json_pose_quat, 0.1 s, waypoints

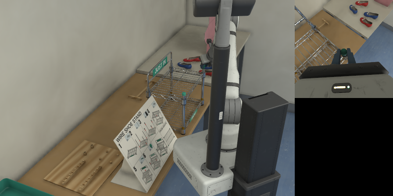R 686 -274 281, 66 -4 -75, -6 -100 0, 19. Base. Camera -944 767 1196, 80 -33 -51, -40 -92 -3
{"arm": {"position": [0.686, -0.274, 0.281], "rotation": [0.011, 0.935, -0.027, 0.353], "gripper": 0.019}, "base": [0.000, 0.000, 0.000]}

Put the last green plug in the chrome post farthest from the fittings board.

{"arm": {"position": [0.686, -0.274, 0.278], "rotation": [0.006, 0.935, -0.025, 0.353], "gripper": 0.012}, "base": [0.000, 0.000, -0.001]}
